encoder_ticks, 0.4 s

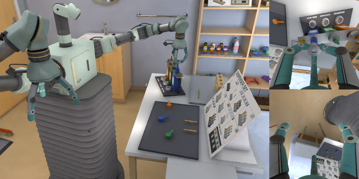R joints 169 73 -126 113 -130 165 57, 278 -418 1175, 0 0 -100, 0 100 0, 142, tips 0 -82 147, 71 41 147, -71 41 147. L joints 101 62 -84 76 -140 136 104, 503 488 1023, 0 0 -100, -77 64 0, 32, tips 0 24 146, 21 -12 146, -20 -12 146. Torso joints 316. Base. Camera 764 -868 1537, -35 81 -47, 93 38 -2
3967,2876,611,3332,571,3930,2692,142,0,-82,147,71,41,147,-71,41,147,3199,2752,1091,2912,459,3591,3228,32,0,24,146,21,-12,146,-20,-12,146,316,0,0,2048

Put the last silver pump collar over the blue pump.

3966,2876,611,3332,571,3930,2692,142,0,-82,147,71,41,147,-71,41,147,3190,2751,1096,2911,463,3585,3233,18,0,13,142,5,-3,139,-5,-3,139,316,0,0,2048
